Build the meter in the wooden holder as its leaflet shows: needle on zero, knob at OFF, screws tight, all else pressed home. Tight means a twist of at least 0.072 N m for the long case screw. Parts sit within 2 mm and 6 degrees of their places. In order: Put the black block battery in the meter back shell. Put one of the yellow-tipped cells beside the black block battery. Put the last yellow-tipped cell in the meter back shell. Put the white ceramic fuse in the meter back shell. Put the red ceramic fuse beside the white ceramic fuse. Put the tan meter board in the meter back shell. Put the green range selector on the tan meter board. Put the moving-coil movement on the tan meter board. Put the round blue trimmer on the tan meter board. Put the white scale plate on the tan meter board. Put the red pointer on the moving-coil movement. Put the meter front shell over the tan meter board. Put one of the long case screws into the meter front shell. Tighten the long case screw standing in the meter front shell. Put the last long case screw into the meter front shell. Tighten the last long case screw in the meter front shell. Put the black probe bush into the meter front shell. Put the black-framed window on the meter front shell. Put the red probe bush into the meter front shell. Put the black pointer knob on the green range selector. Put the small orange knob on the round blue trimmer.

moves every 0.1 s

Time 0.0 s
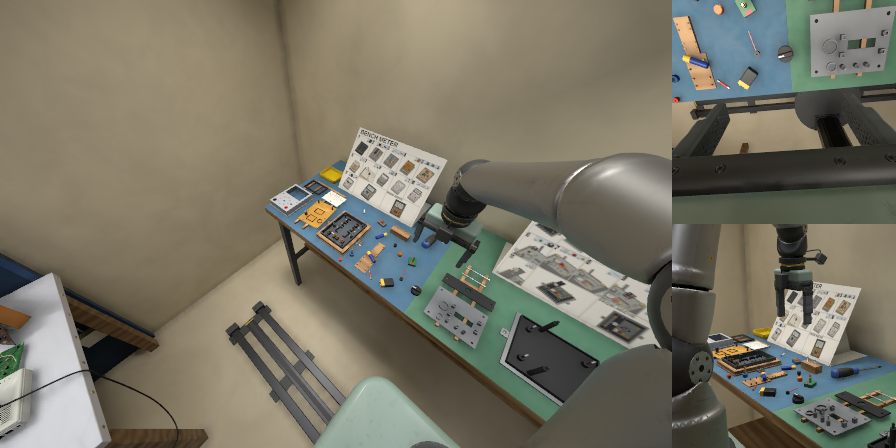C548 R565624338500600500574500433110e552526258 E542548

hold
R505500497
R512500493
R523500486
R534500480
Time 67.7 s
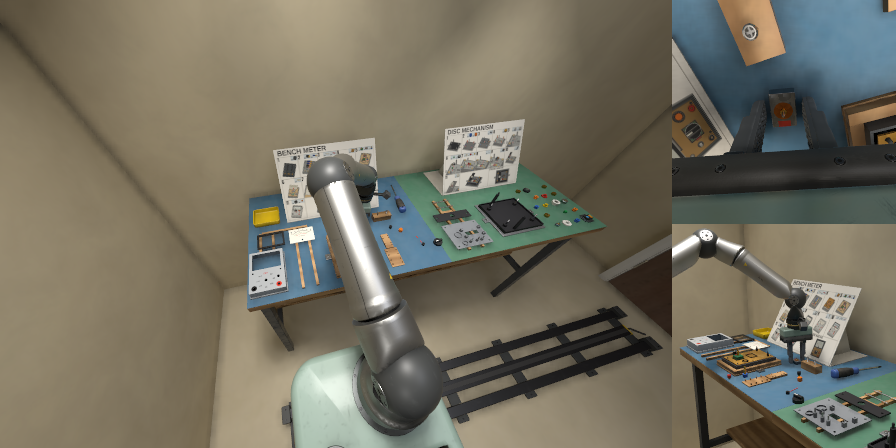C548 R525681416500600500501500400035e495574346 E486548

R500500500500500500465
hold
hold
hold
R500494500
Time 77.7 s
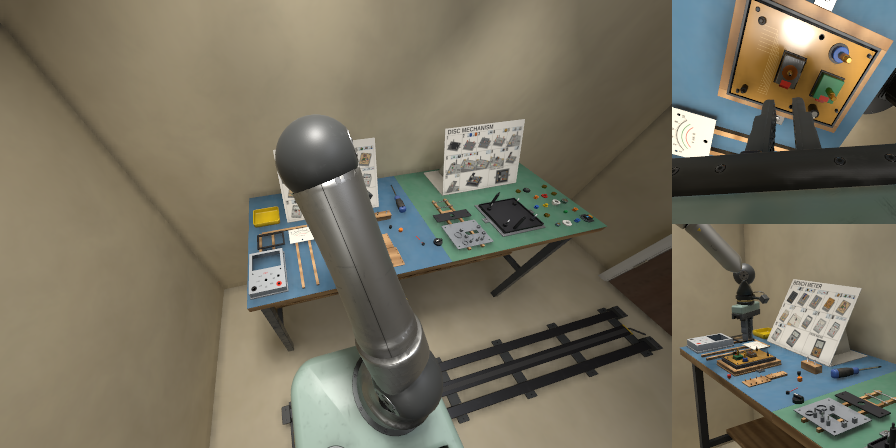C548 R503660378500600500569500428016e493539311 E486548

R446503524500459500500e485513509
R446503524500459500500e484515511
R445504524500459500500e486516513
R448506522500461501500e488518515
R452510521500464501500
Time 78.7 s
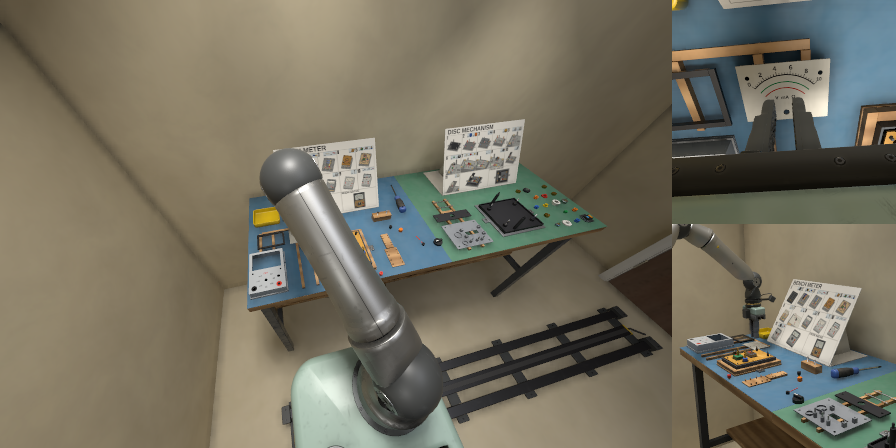C548 R463672395500600499597500524016e480557325 E486548

hold
hold
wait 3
R500501500500500500540
R500502500500500500540
R500502499500500500540
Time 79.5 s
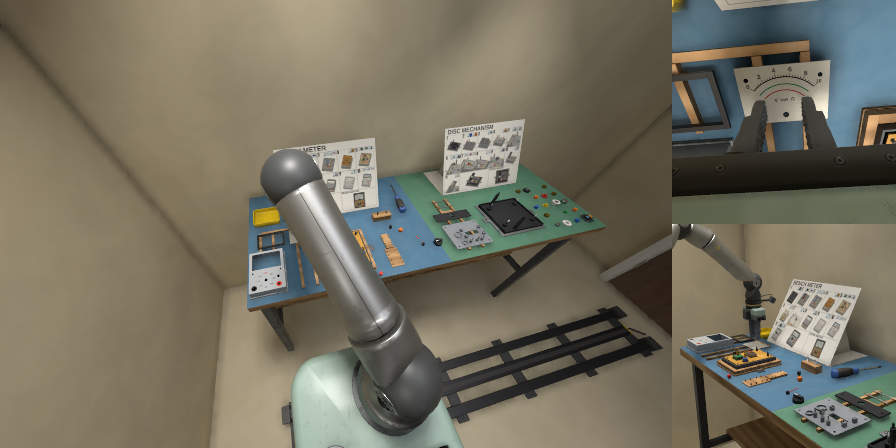C548 R463672395500600500597500524049e480558326 E486548

R500502499500500500540
R500502500500500500540
R500502500500500500522
R500502500
R500503500
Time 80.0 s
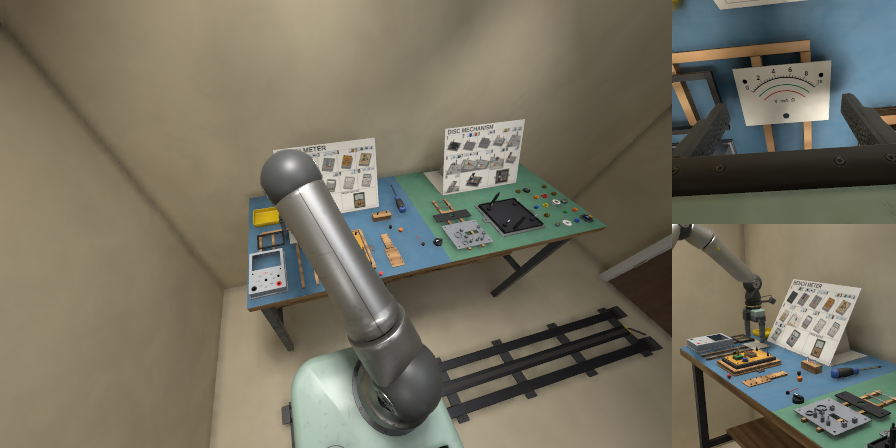C548 R463673395500600500597500524109e480558326 E486548

R500507500
R500511500
R500512500
R500512500
R500510500
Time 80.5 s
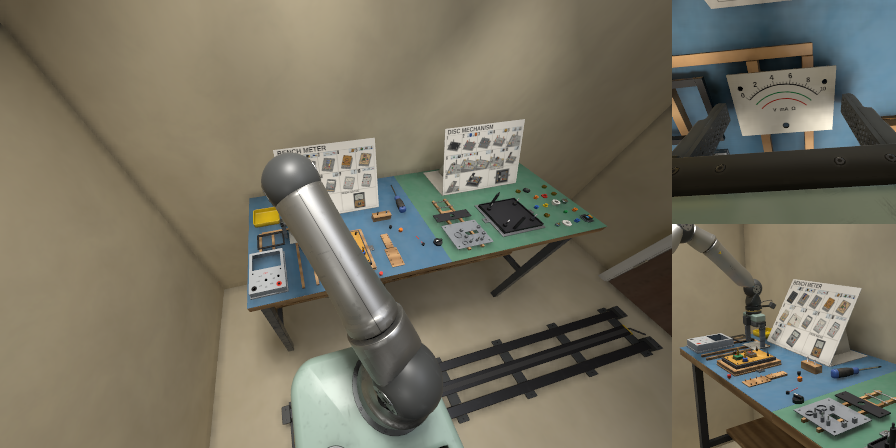C548 R463678395500600500597500524109e479561328 E486548

R499506500
R499502500
R500501500
hold
hold
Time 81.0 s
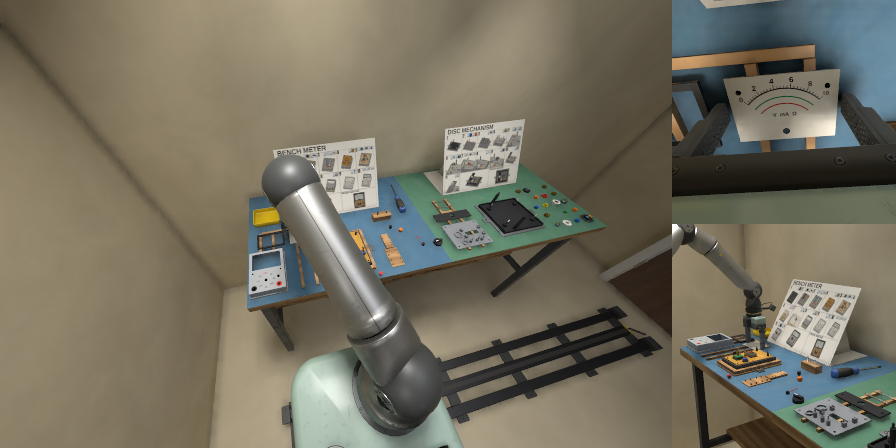C548 R463681395500600500597500524109e479562329 E486548

R500500500500500500460
R500500500500500500460
R500500500500500500460
R500500500500500500490
R500498500500500500490
R500490500500500500490
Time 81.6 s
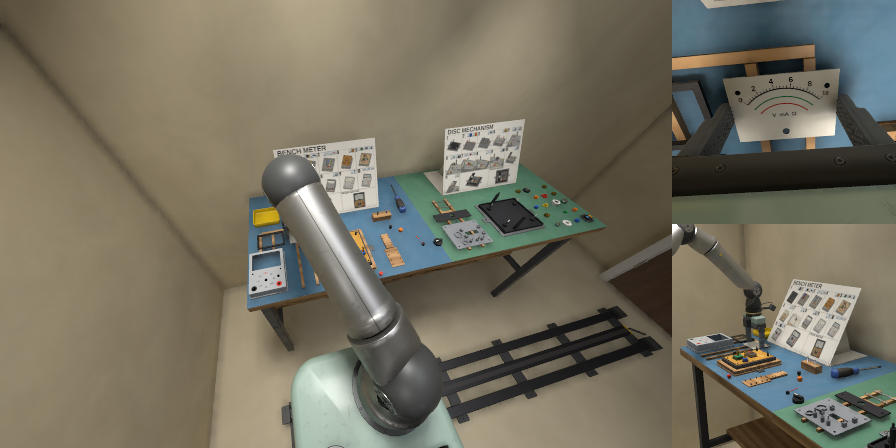C548 R463680395500600500597500524099e479562329 E486548

R501480499
R508469498
R518463496
R535469492
R550480488
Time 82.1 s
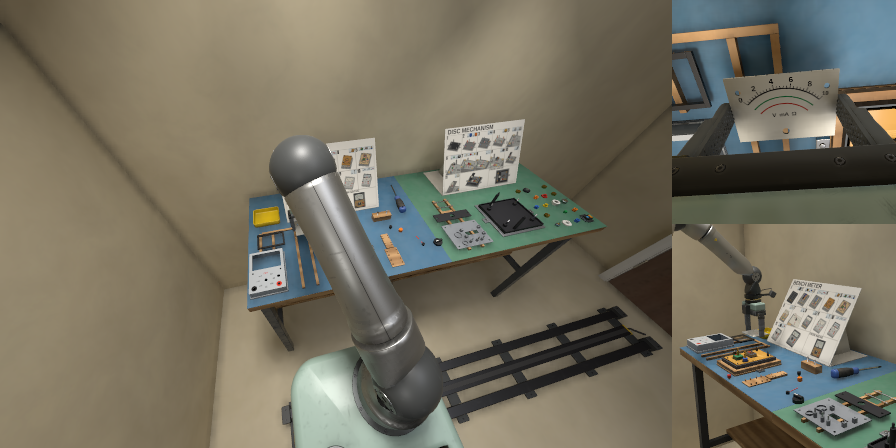C548 R474664392500600500597500524099e486551323 E486548

R557489487e525478491
R557493486
R555495486
R553497488
R540507491
